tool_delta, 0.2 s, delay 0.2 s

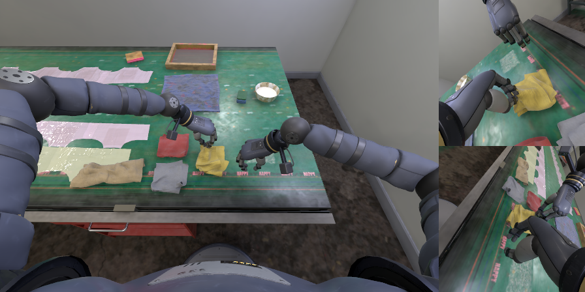R 111 565 302, 9 100 -2, -98 9 18, 20, tips 15 29 124, 23 64 126, 6 64 126, -10 40 66, -21 40 60. L -52 574 411, 2 100 0, -100 2 -3, 0, tips 17 -43 122, 24 -54 125, 7 -53 124, -10 -43 56, -22 -42 51. Base. Head 0 55. Camera 1499, 0 82 57, 100 0 0

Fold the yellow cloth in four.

R485520508500500500501t500500500i500500500m500500500l500500500 L507513478500501495500t501486494i497509496m499507496r500500500l500500500
